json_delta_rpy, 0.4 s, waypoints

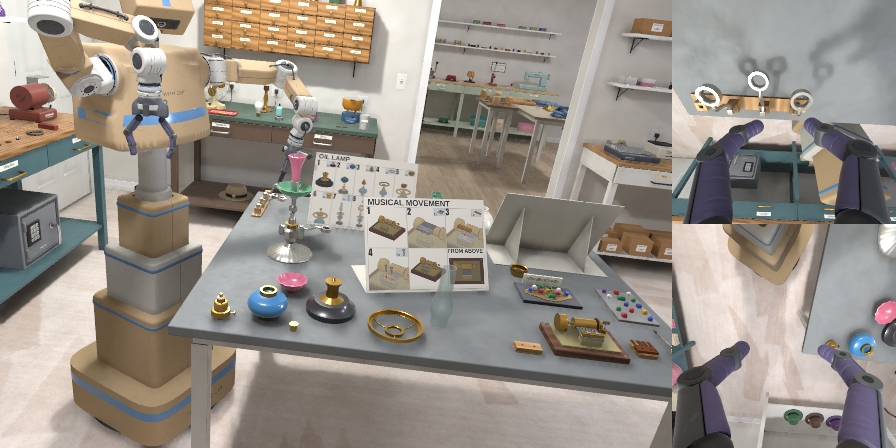R 303 -282 390, 0 0 -100, 86 50 0, 77, tips 0 -47 146, 0 47 147. L 259 429 164, -26 -12 -96, 50 -86 -3, 45, tips 0 31 146, 0 -31 146. Base. Camera 1364 -1264 766, -41 84 -36, 87 48 10

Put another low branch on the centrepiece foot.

{"right": {"position": {"x": -0.1, "y": 0.2, "z": 0.0}, "grip": 0.62, "thumb": {"thumb_x": 0.0, "thumb_y": -0.2, "thumb_z": 0.0}, "index": {"index_x": 0.0, "index_y": 0.3, "index_z": 0.0}}, "left": {"position": {"x": -72.2, "y": 14.1, "z": -50.9}, "rotation": {"roll": -6.9, "pitch": 8.7, "yaw": -5.0}, "thumb": {"thumb_x": 0.0, "thumb_y": 0.3, "thumb_z": 0.0}, "index": {"index_x": 0.0, "index_y": 0.1, "index_z": 0.1}}, "base": {"forward": -0.1, "left": 0.0, "turn_left": 0.0}}
